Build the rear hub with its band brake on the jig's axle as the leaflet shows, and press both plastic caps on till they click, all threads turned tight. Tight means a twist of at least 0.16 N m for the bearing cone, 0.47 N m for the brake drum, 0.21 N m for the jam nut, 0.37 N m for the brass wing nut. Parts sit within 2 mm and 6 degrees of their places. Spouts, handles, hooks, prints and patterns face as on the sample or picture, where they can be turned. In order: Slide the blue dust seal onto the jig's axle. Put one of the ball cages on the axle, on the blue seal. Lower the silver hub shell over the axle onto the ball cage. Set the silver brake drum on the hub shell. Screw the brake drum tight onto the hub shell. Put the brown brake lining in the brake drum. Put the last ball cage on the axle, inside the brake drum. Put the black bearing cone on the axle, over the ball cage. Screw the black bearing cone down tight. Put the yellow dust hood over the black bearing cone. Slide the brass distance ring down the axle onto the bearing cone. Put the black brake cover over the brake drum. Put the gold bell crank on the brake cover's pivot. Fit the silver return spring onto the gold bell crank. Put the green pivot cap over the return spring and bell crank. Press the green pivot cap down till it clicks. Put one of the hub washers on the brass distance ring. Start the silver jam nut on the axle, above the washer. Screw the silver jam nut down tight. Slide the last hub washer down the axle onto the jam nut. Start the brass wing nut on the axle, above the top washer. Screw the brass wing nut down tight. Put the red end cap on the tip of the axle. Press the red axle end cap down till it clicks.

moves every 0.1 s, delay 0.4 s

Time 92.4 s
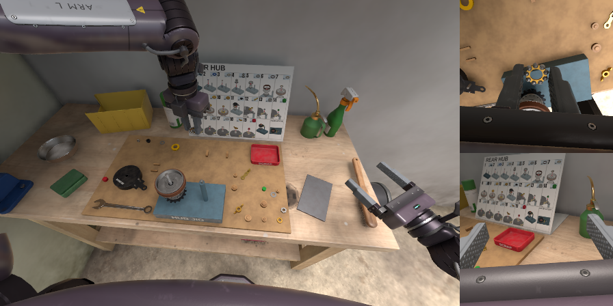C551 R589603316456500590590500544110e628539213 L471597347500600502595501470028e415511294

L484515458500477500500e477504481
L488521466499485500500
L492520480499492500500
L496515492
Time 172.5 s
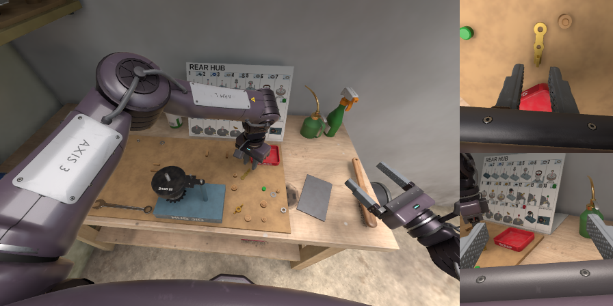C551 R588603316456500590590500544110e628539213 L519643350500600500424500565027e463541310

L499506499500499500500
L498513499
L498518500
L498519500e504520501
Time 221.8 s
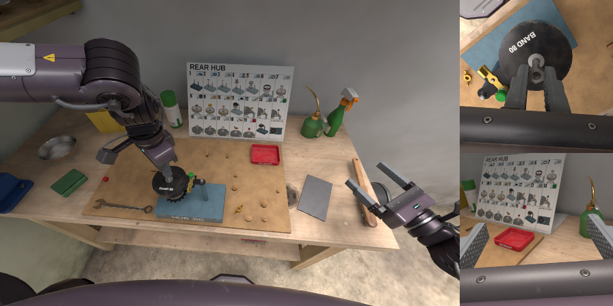C551 R589603316456500590590500544110e629539213 L457607318499600500429500570016e395518284

L499510499
L499507499
L499504499
hold
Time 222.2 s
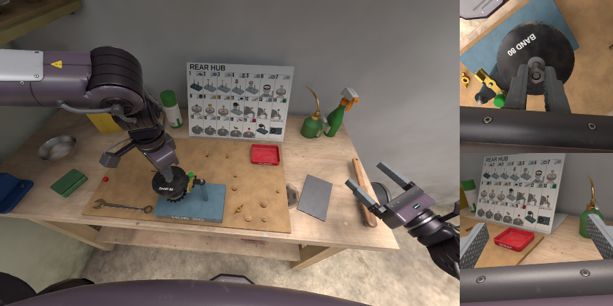C551 R589603316456500590590500544110e629539213 L457610318499600500429500570016e395519285

hold
L499500499500514500500e503496500
L499500499500529500500
L499500499500540500500
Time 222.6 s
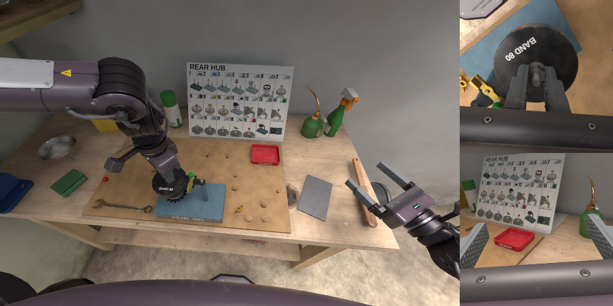C551 R589603316456500590590500544110e629539213 L457613318499600500429500570016e395520286

L499500499500546500500e503494500
L499500499499549500500
L499500499499550500500
L499500499499550500500e503494499
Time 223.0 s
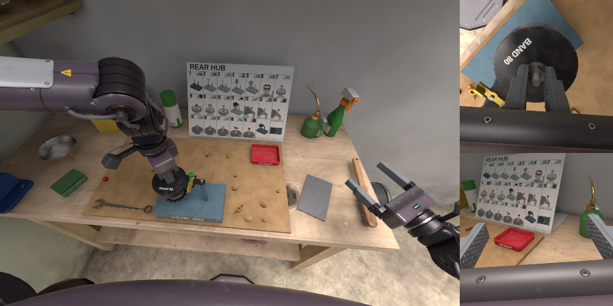C551 R589602316456500590590500544110e629539213 L457613318499600500452500588016e396519285

L499500499499550500500
L499500499499550500500e498502501
L499500499499551500500
L499500499499551500500
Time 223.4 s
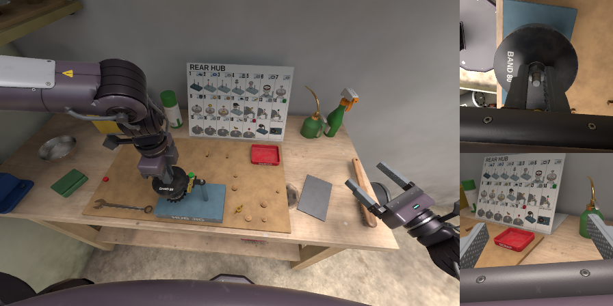C551 R589603316456500590590500544110e629539214 L457613318499600500524500597016e397516285

L499500499499550500500
L499500499499550500500e500503502
L499500499499550500500
L499500499499550500500
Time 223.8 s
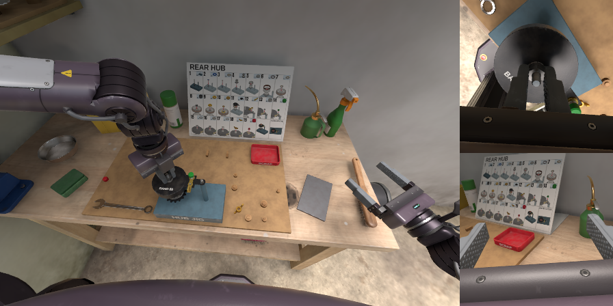C551 R589603316456500590590500544110e629539213 L457613318499600500585501553016e397517285

L499500499499550500500
L499500499499550500500e500501502
L499500499499550500500
L499500499499550500500
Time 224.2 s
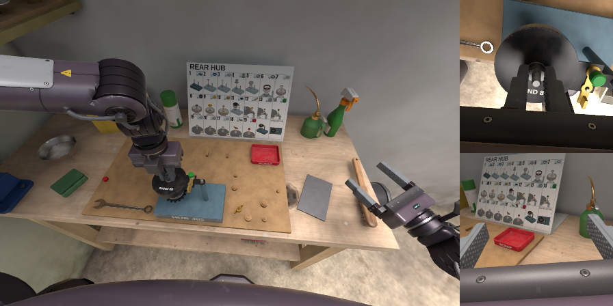C551 R589603316456500590590500544110e629539213 L457613318499600500598501480016e397517285

L499500499499551500500
L499500499499551500500e500501501
L499500499499550500500
L499500499499550500500
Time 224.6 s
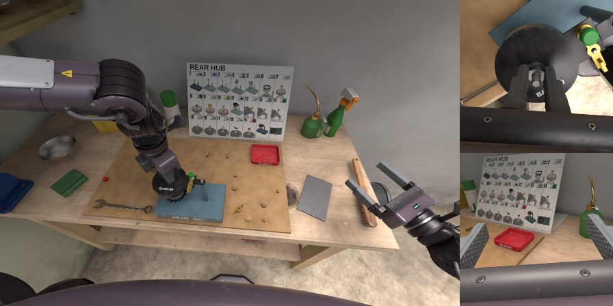C551 R589603316456500590590500544110e629539213 L457613318499600500557500418016e397517285

L499500499499550500500
L499500499499550500500
L499500499499549500500
L499500499499540500500
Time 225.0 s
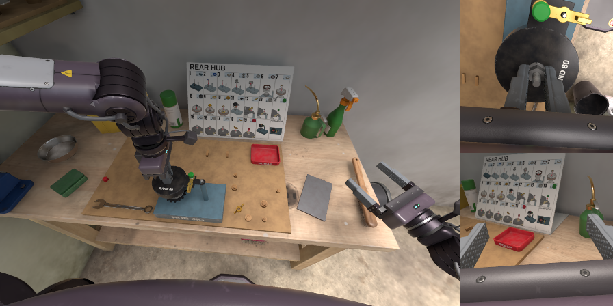C551 R589603316456500590590500544110e629539213 L457613318499600500485500401016e397516285

L499500499499529500511
L499500499499516500500
L499500499499506500500
hold
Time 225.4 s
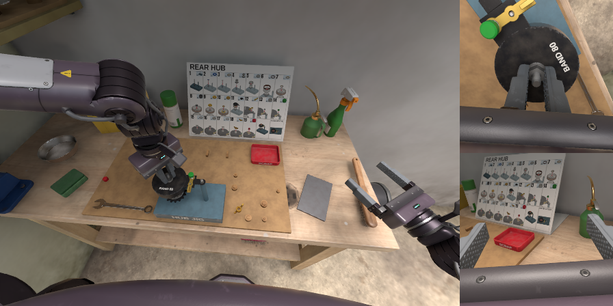C551 R589603316456500590590500544110e629539213 L457613318499600501422500437016e397515284

hold
hold
hold
hold
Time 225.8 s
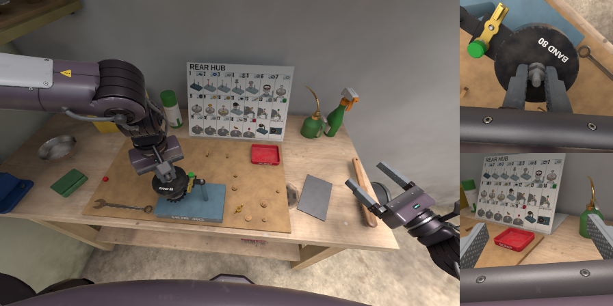C551 R589603316456500590590500544110e629539213 L457613318500600500411500455027e397515284

L499499499500486500500
L499500499500471500500e501501502
L499500499501459500500
L499499499501451500500
L499499499500448500500
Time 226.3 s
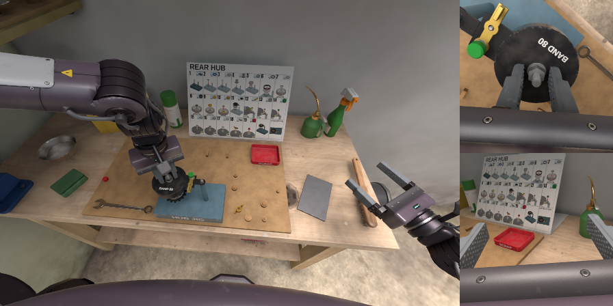C551 R589603316456500590590500544110e629539213 L457613318499600499415499447027e397515284

L499500499500448500500e499505503
L499500499501448500500
L499500499501447500500
L499500499500447500500e499505502
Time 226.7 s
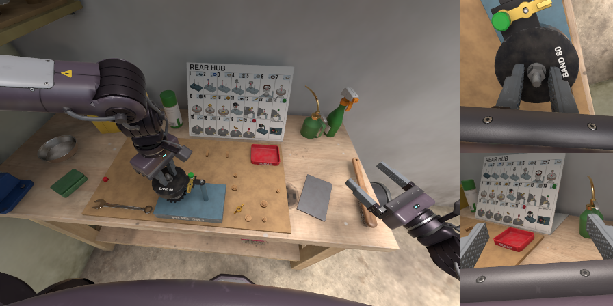C551 R589603316456500590590500544110e629539213 L457613318499600499469499405027e396517285

L499499499500447500500
L498499499500448500500
L499500499501448500500e499504502
L499500499501447501500
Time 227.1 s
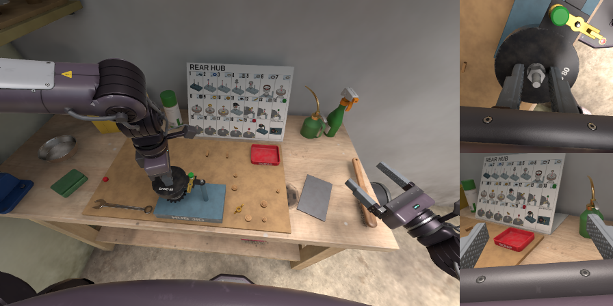C551 R589603316456500590590500544110e629539213 L457614318500600500546500411027e395520286

L499500498500447501500
L499500499500448500500
L499499499501448500500e499503501
L499499499501447500500
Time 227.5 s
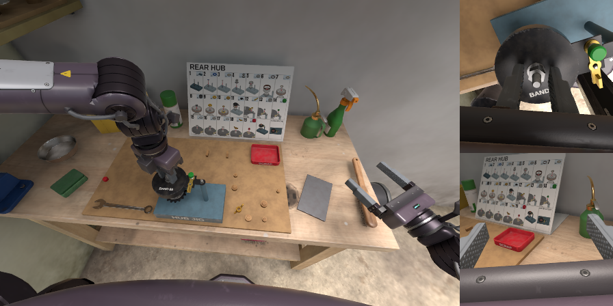C551 R589603316456500590590500544110e629539213 L457614318499600500596501471027e395522286

L499500499501447500500e502498500
L499500499500447500500e503494499
L499499499500448500500
L499499499501448500500e501502502
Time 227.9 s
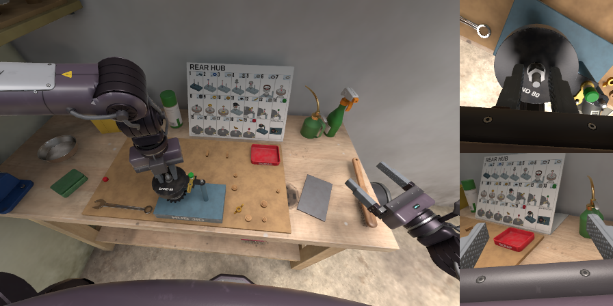C551 R589603316456500590590500544110e629539213 L457613318499600500588501548027e394524287

L499500499501448500500
L499500499500448500500e501499501
L499500499500447500500e503495500
L499499499501447500500
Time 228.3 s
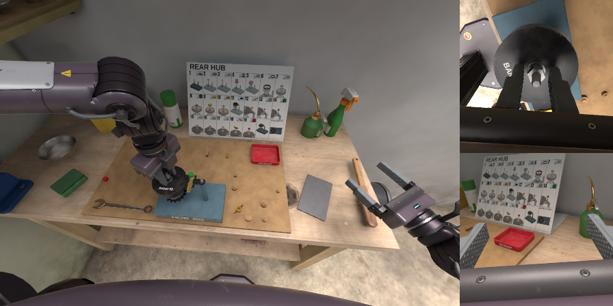C551 R589602316456500590590500544110e629539213 L457613318499600500527500596027e394523286

L499499498500449500500e500502501
L499500499500458500500
L499500500500470500483
L499500499500484500500
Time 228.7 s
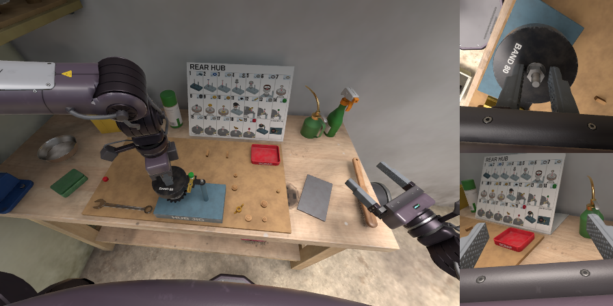C551 R589603316456500590590500544110e629539213 L457613318499600500450500586027e394523286

hold
hold
hold
hold
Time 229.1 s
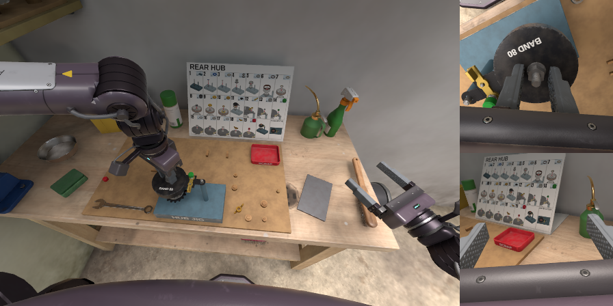C551 R589603316456500590590500544110e629539213 L457613318499600499416500554027e394524287

hold
L499499499500500500493
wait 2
L499499499500514500500
L499499499500529500500e500495499
L499499499500540499500
L499499499500548500500
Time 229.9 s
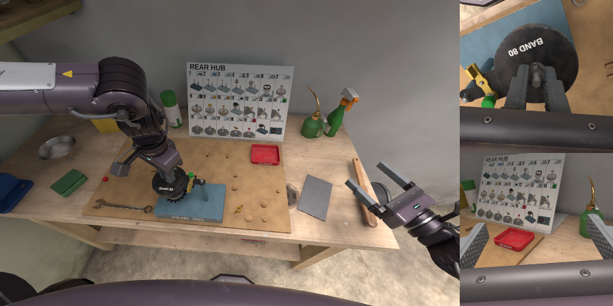C551 R589603316456500590590500544110e629539213 L457613318499600499416500554016e394524287

L499499499500552500500e503494499
L499499499499553499500
L499499499499553500500
L499499499499552500500e503494500
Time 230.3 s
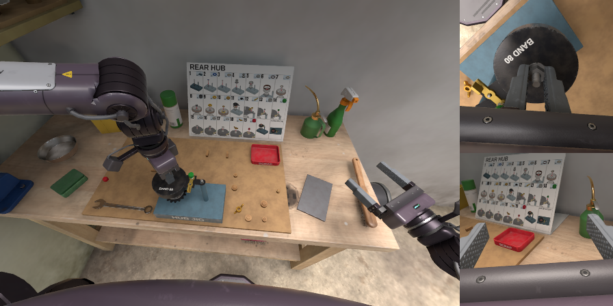C551 R589603316456500590590500544110e629539213 L457614318499600500450500586016e394523287

L499499499499552500500
L499499499499552500500e505493500
L499499499499553500500
L499499499499553500500e504493499
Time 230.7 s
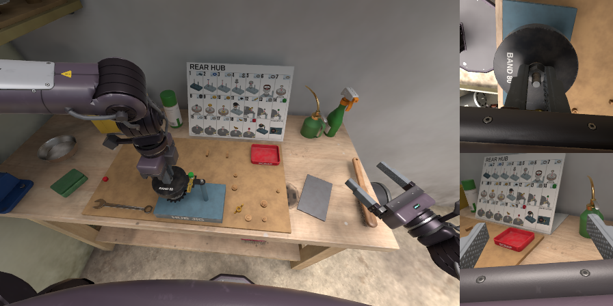C551 R589602316456500590590500544110e629539213 L457613318499600500527500596016e395520286

L499499499499553500500
L499499499499553500500
L499499499499552500500
L499499499500552500500e499501501
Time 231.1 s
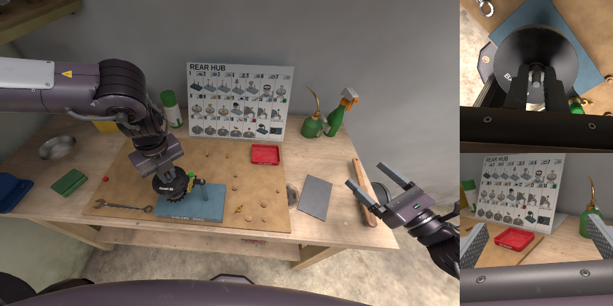C551 R589603316456500590590500544110e629539213 L457614318499600500588500548016e396518285

L499499499500553500500
L499499499499553500500
L499499499499552500500
L499499499499552500500e500502502
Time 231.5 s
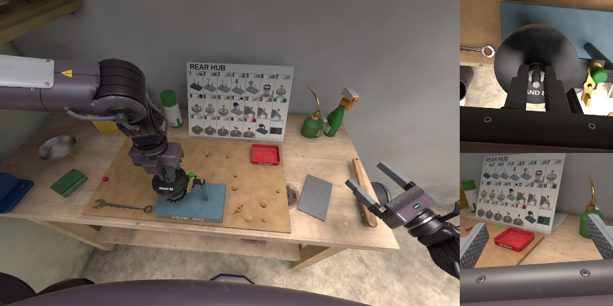C551 R589602316456500590590500544110e629539213 L457613318499600500596501471016e396517285

L499499499500553500500
L499499499499553500500
L499499499499552500500
L499499499499552500500e499502501
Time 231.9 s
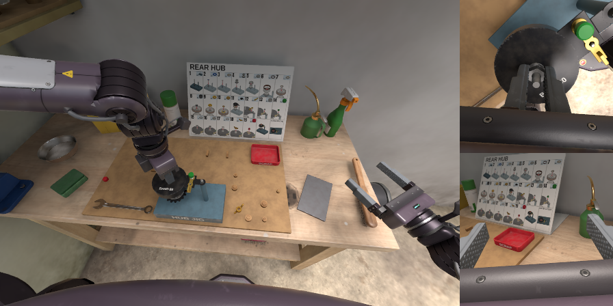C551 R589603316456500590590500544110e629539213 L457614318499600500546500411016e396517285

L499499499499553500500
L499499499499551500500
L499499499499541500500
L499499499499530500511
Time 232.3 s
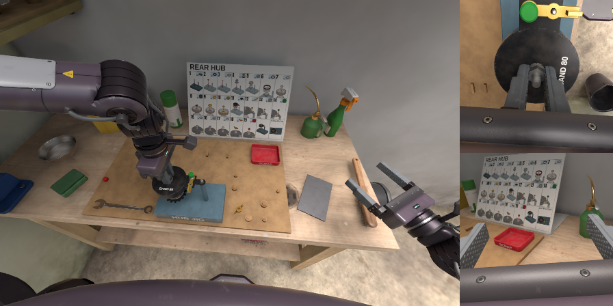C551 R589603316456500590590500544110e629539213 L457614318499600500469500405016e396517285

L499499499499516500500
L499499499500505500500
L499499499500501500500
hold
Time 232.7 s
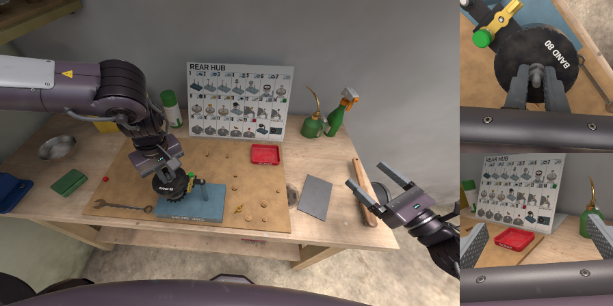C551 R589602316456500590590500544110e629539213 L457614318499600500416499446016e397516285

hold
hold
hold
L499500499500486500500
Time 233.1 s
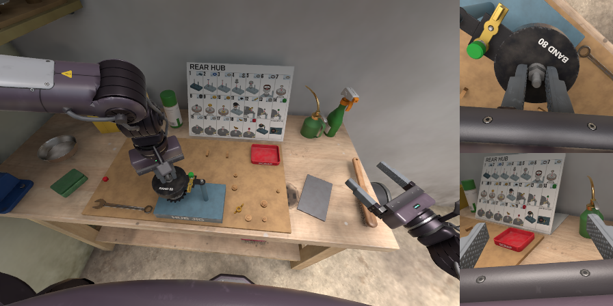C551 R589602316456500590590500544110e629539213 L457613318499600500411499454027e397516285

L499500499500471500500e500501502
L499500499500459500500
L499500499500452500500
L499500499501448500500e498506502
L498499499501447500500
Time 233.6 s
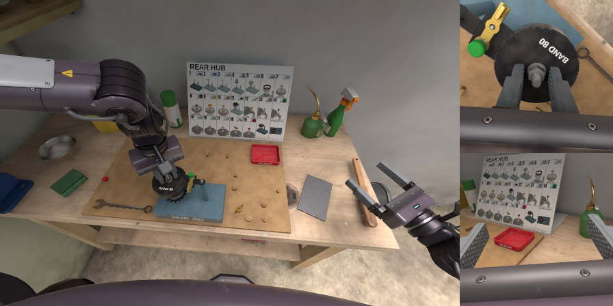C551 R589603316456500590590500544110e629539213 L457614318499600500419499442027e397517285

L499499498501448500500
L499500499500448500500e499504502
L499500499500447500500
L499499499501447500500
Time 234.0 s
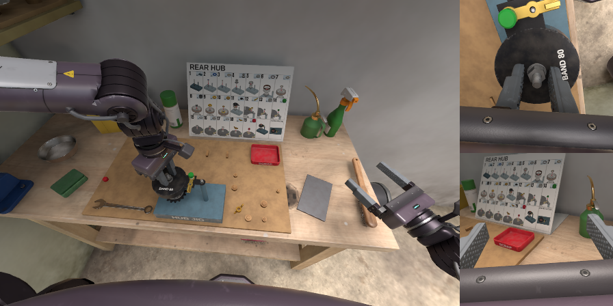C551 R589603316456500590590500544110e629539213 L457614318499600500478500402027e395519285

L499499499501448500500e497505501
L499500499500448500500
L499500499500447500500
L499500499501447500500e500502501
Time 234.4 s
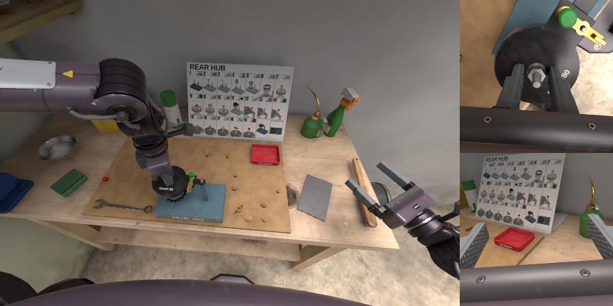C551 R589603316456500590590500544110e629539213 L457614318499600499555500416027e394522286

L499499499501448500500
L499499499500448500500e503496500
L499500499500447500500
L499499499501447501500e502499502
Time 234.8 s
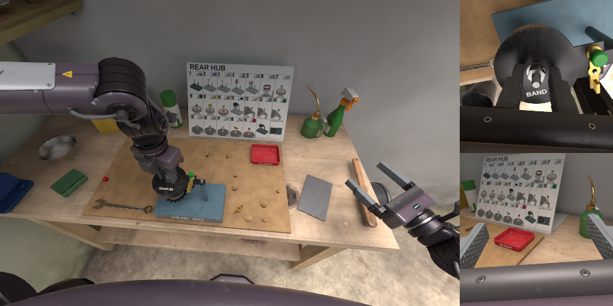C551 R589603316456500590590500544110e629539213 L457614318500600499598500481027e394524286

L499500499500447501500
L499500499500448500500
L499500499501448500500e500497499
L499499498501447500500e503492498
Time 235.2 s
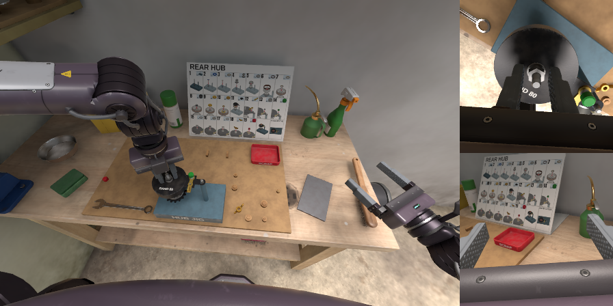C551 R589603316456500590590500544110e629539213 L457614318500600500582501557027e394523287

L499499498500447500500
L499500499500448500500e500503502
L499500500501448500500
L499500500501449500500e501499501
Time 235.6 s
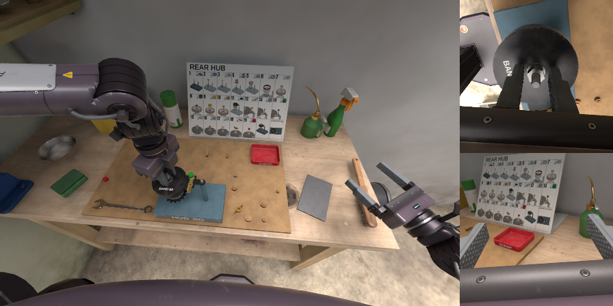C551 R589603316456500590590500544110e629539213 L457614318499600500517500599027e394523286

L499500499500458500500e502493499
L499499498500470500483
L499499498500484500500
hold
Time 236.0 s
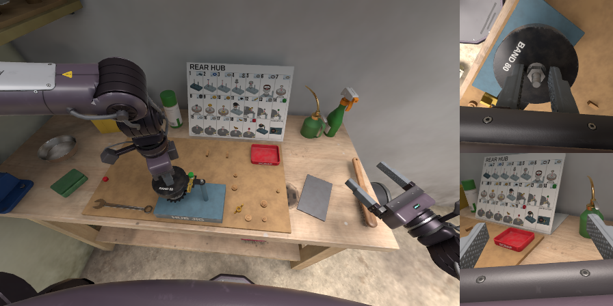C551 R589603316456500590590500544110e629539213 L457614318499600500442499581027e394524287

hold
hold
hold
L499500499500500500493
